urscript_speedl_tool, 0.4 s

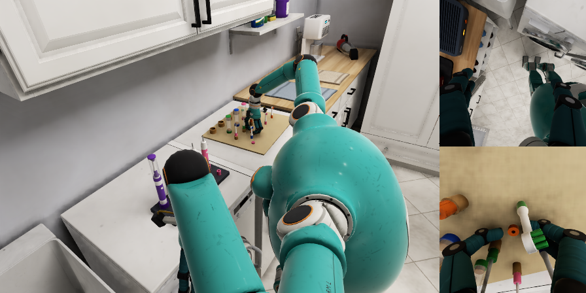R 120 760 1267, -11 99 -5, 52 2 -85, 27, tips 0 -23 129, 12 21 131, -12 22 130. L -71 495 322, 0 100 -1, 26 1 97, 126, tips 0 75 145, 12 -74 147, -12 -74 147. Base. Camera 772, -4 55 83, 100 7 0

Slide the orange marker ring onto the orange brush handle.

speedl(in_tool([-0.001, 0.000, 0.007, 0.00, 0.00, 0.00]), a=5) # right
rq_move(205) # right
set_thumb([0.000, 0.006, 0.000]) # right
set_index([0.000, -0.004, -0.001]) # right
set_middle([0.000, -0.007, -0.002]) # right
speedl(in_tool([0.000, 0.000, 0.000, 0.00, 0.00, 0.00]), a=5) # left
rq_move(0) # left
set_thumb([0.000, 0.000, 0.000]) # left
set_index([0.000, 0.000, 0.000]) # left
set_middle([0.000, 0.000, 0.000]) # left
set_base([0.000, 0.000, 0.000])
